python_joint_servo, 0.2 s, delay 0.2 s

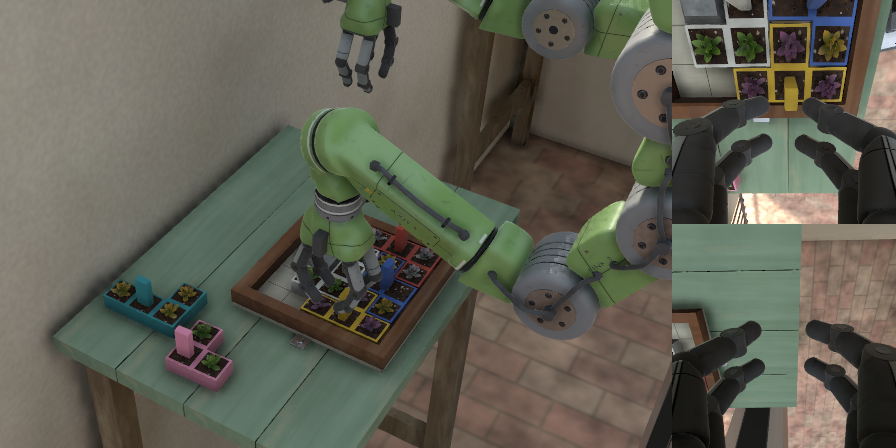R joints 10 -11 82 38 126 139 -142, 513 -273 181, 0 0 -100, -20 -98 0, 36, tips 19 -26 147, 18 26 146, -18 26 147, -18 -26 146. L joints -9 -12 32 95 115 154 110, 427 137 93, 0 -1 -100, -97 24 0, 26, tips 18 22 146, 18 -20 146, -18 -18 146, -18 18 146. Torso joints 820. Base. Camera 162 1021 1005, 22 -73 -65, -95 -31 3
right.servo_j([0.172, -0.199, 1.435, 0.657, 2.205, 2.433, -2.477])
right.gripper.move(0.036)
right.move_thumb(0.019, -0.026, 0.147)
right.move_index(0.018, 0.026, 0.146)
right.move_middle(-0.018, 0.026, 0.147)
right.move_ring(-0.018, -0.026, 0.146)
left.servo_j([-0.166, -0.202, 0.560, 1.657, 2.008, 2.693, 1.922])
left.gripper.move(0.026)
left.move_thumb(0.018, 0.022, 0.146)
left.move_index(0.018, -0.020, 0.146)
left.move_middle(-0.018, -0.018, 0.146)
left.move_ring(-0.018, 0.018, 0.146)
torso.move(0.820)
base.move(0.000, 0.000, 0.000)

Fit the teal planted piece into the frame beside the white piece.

right.servo_j([0.172, -0.197, 1.433, 0.656, 2.205, 2.433, -2.476])
right.move_ring(-0.018, -0.025, 0.146)
left.servo_j([-0.134, 0.045, 0.580, 1.374, 2.060, 2.555, 1.498])
left.move_thumb(0.018, 0.021, 0.147)
left.move_index(0.018, -0.022, 0.146)
left.move_middle(-0.018, -0.021, 0.146)
left.move_ring(-0.018, 0.020, 0.146)
